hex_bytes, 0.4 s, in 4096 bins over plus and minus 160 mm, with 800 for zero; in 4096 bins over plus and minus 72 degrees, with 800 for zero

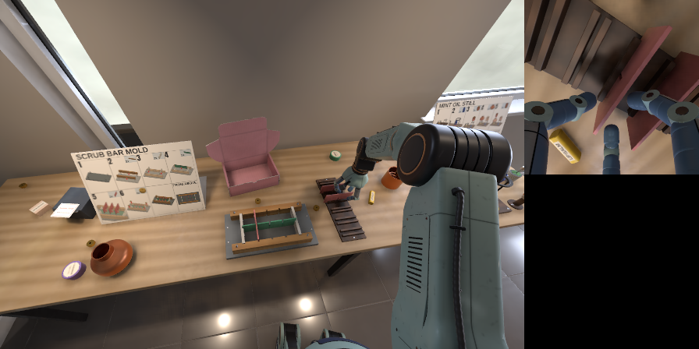R 363 689 478, 0 100 0, -17 0 99, 39, tips 0 -27 146, 24 14 147, -24 13 147. Base. Head 8 50. Camera 746, 0 77 64, 100 0 0

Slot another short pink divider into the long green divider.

800800800800800800D6880083E8007D37DA80182C7E9800800800800800800
